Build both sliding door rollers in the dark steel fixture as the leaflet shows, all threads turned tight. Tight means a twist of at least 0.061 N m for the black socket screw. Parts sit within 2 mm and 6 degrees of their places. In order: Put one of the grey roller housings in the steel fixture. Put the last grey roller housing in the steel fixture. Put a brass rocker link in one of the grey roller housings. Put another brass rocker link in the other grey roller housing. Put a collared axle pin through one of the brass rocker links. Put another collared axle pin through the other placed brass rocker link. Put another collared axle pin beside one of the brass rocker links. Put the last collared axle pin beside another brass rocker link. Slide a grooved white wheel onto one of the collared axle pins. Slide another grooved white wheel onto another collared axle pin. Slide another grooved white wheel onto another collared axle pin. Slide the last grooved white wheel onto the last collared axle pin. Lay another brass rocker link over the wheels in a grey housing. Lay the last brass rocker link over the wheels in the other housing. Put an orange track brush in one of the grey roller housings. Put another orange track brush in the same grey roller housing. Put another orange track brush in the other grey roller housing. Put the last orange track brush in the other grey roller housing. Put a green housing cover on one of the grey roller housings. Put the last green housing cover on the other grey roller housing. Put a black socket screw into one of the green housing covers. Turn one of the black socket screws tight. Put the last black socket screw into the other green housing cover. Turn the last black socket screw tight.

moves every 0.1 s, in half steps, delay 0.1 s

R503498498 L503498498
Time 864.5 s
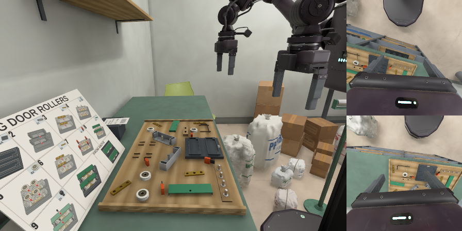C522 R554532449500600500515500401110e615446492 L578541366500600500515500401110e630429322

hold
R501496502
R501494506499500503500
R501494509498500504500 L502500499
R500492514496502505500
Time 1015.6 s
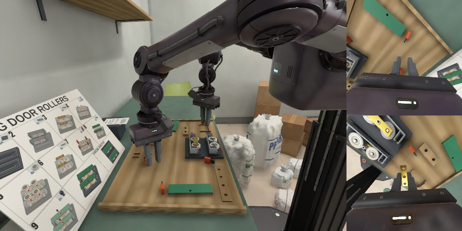C522 R533586433500600501425500566016e552487500 L482585364500600500415500448018e534490317

R510498395498432501500
R509500400500436500500
R508500410500442500500
R507506439498460501500
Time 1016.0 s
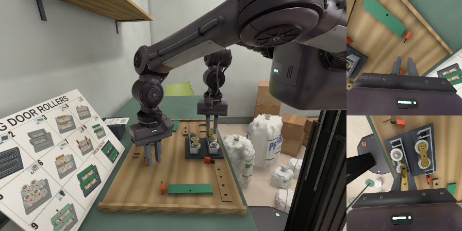C522 R535586410501600501402500521016e541485478 L482585364500600500415500448018e534490317

R506510468498480501500
R504508491
R501502502500498500500
hold
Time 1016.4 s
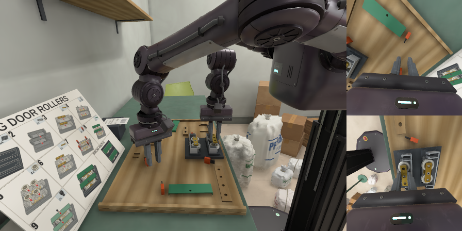C522 R536588403500600500400500506016e539486469 L482585364500600500415500448018e534490317

hold
hold
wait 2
R502498503
hold
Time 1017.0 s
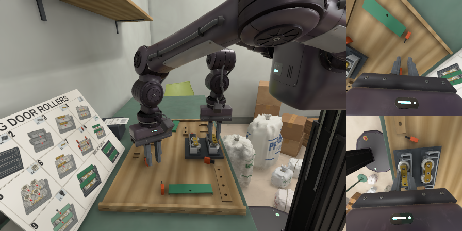C522 R535588403500600500400500506016e539486469 L482585364500600500415500448018e534490317

hold
R501500502
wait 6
R503502501
R501506502
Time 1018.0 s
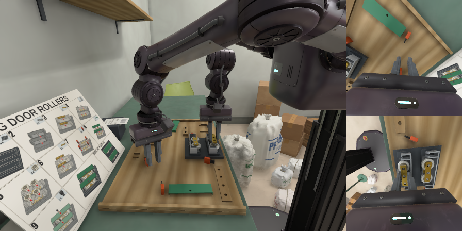C522 R535588404500600500400500506016e539486469 L482585364500600500415500448018e534490317

R501506502498498501500
R503504501
R504502502500500500500
R503502501
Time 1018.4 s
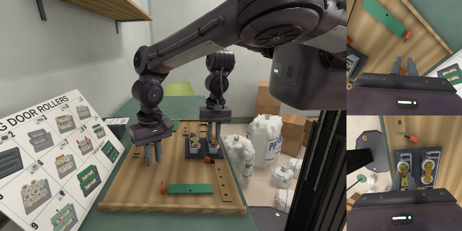C522 R535590404500600500400500505016e538487470 L482585364500600500415500448018e534490317

R503502501
R503502501
hold
hold
hold
R501500502
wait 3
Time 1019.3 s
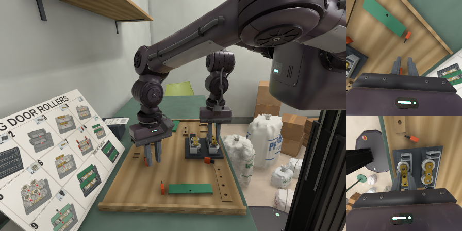C522 R535590404500600500400500506016e538487469 L482585364500600500415500448018e534490317

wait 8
R503500501
R504500500
R506500501
R504498502
hold
R501500502
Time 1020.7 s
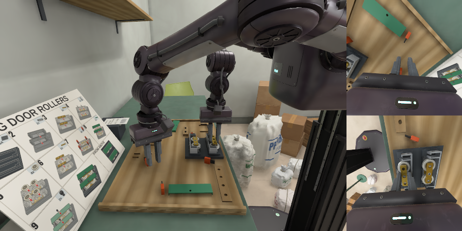C522 R536590404500600500400500506016e538487469 L482585364500600500415500448018e534490317

R499500503
hold
R500498500
R502498499
hold
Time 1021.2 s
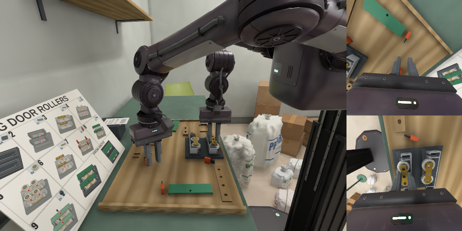C522 R535590404500600500400500506016e538487469 L482585364500600500415500448018e534490317

R503498498
hold
R504500502
hold
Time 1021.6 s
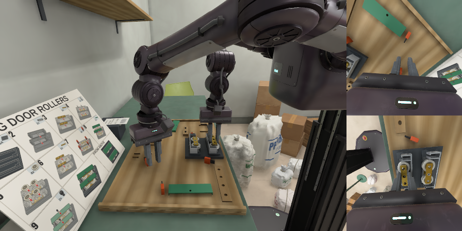C522 R535590403500600500400500506016e538487469 L482585364500600500415500448018e534490317

R502500503
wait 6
R501498502
hold
R500500500
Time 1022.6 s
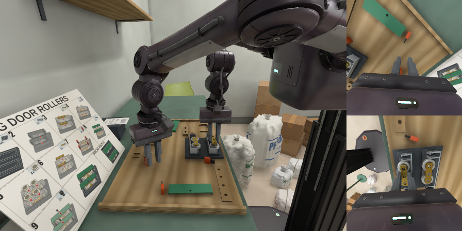C522 R535590404500600500400500506016e538487469 L482585364500600500415500448018e534490317

hold
hold
hold
R504500502
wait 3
R504500500
hold
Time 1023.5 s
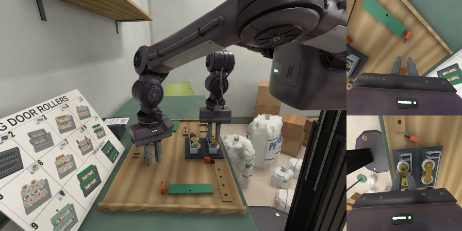C522 R535590404500600500400500506016e538487469 L482585364500600500415500448018e534490317

hold
R504498502
R502498503
hold
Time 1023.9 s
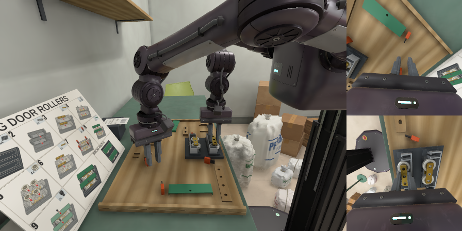C522 R536590404500600500400500506016e538487469 L482585364500600500415500448018e534490317

R499498503
hold
R500498500
hold
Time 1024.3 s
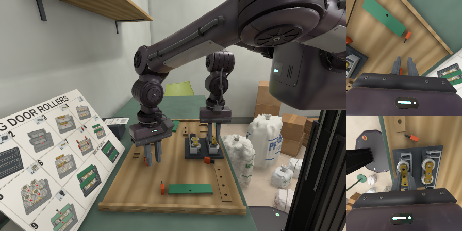C522 R535590404500600500400500506016e538487470 L482585364500600500415500448018e534490317

R502498499
R503498498
hold
hold
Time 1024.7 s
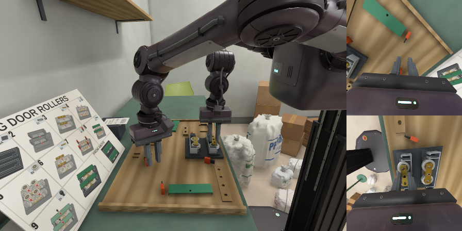C522 R535590403500600500400500506016e538487469 L482585364500600500415500448018e534490317

R504500502
R502500503
hold
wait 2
R501492502
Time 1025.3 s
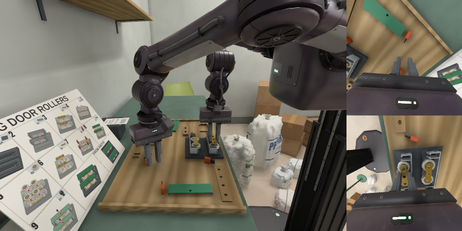C522 R535590404500600500400500506016e538487469 L482585364500600500415500448018e534490317

R504484502
R504486502
hold
hold
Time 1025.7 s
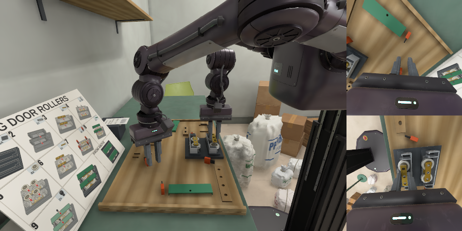C522 R535588404500600500400500506016e539486470 L482585364500600500415500448018e534490317

hold
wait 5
R503504501
R501510502500498500500e499500494
R501508502
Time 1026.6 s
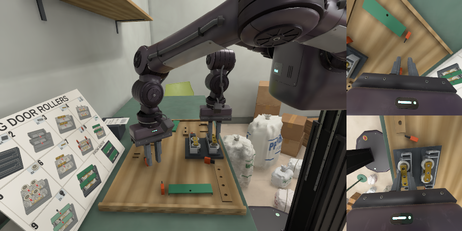C522 R535589404500600500400500505016e539486470 L482585364500600500415500448018e534490317

R502502499
R503502501
hold
R503502501
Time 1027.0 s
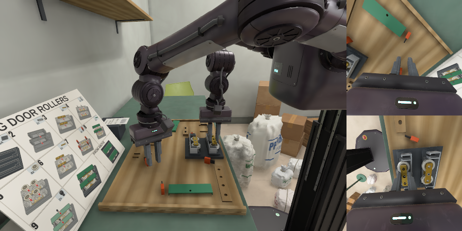C522 R535590404500600500400500505016e538486469 L482585364500600500415500448018e534490317

R503502501
hold
hold
hold
R501500502
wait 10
R503502501
hold
hold
R503500501
hold
R504500502
hold
